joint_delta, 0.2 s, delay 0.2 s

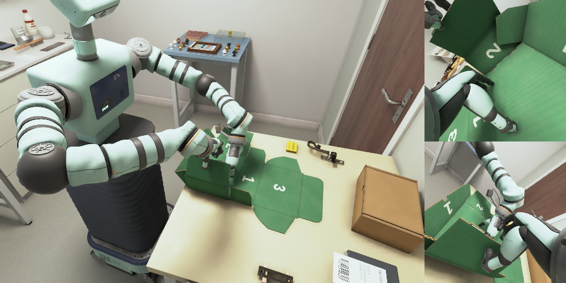R joints 91 63 -81 101 125 -46 -17, 514 -85 137, 8 10 -99, 25 96 12, 29, tips 13 11 91, 13 68 91, 5 37 63. L joints 68 27 -54 70 104 -72 -16, 550 -6 11, 0 -1 -100, -17 99 -1, 61, tips 13 11 102, 13 -88 104, 5 -37 63. Torso joints 240. Base. Camera 700 -616 677, -26 73 -63, 94 35 1

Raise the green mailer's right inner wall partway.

R447578549496583442407499t500500500i500501500m500500500 L490493497486492508486485t503494501i501513503m500500500 T499 B500500500
